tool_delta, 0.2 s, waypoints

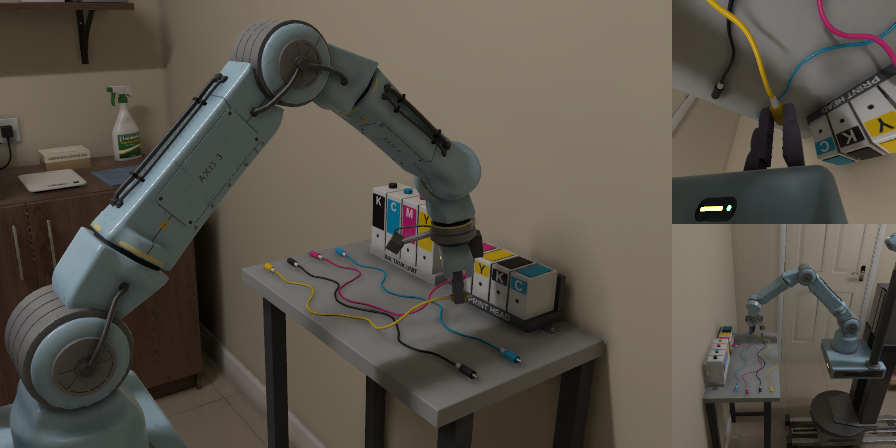R 195 440 974, 14 99 -1, 7 0 100, 11. Camera 525, 0 32 95, 100 0 0

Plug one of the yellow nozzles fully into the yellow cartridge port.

R495527505497499482489
